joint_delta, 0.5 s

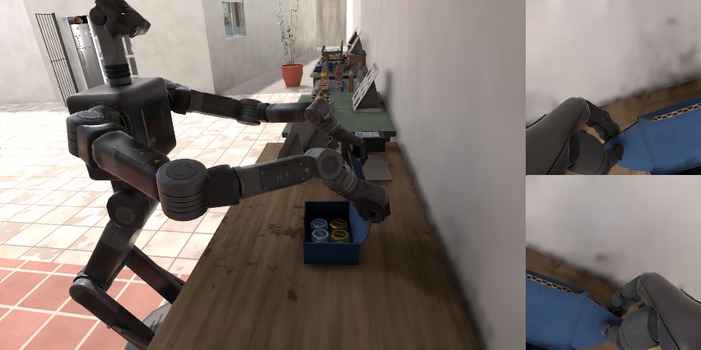R joints 76 33 -78 65 62 -47 48, 684 -185 185, 8 29 -95, 99 -10 5, 5, tips 15 36 124, 24 57 126, 6 57 125, -10 40 66, -21 39 60. L joints 69 23 -62 64 47 -59 51, 683 123 186, 6 -29 -96, -99 -13 -3, 0, tips 16 -42 122, 23 -56 124, 6 -56 124, -10 -40 62, -21 -40 56. Torso joints 342. Base. Camera 543 -944 664, -15 90 -42, 99 12 -8

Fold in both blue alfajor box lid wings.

R500500500500500500500495t500507499i500492499m500495499r500501499l500500498 Lt501493497i500503499m500505498r500499495l500499496 B500500500
